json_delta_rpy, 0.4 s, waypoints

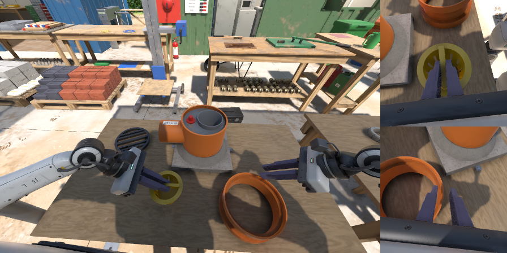R 420 -227 144, 24 53 -81, 91 -41 0, 26. L 326 123 125, 8 -64 -77, -99 -12 0, 11. Base. Camera 150 11 612, 70 10 -71, 14 -99 0

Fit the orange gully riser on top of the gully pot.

{"right": {"position": {"x": 2.2, "y": 2.9, "z": -37.2}, "rotation": {"roll": 1.1, "pitch": -0.3, "yaw": 0.0}}, "left": {"position": {"x": 5.8, "y": -3.2, "z": 56.1}, "grip": 0.01}, "base": {"forward": -0.1, "left": 0.0, "turn_left": 0.0}}
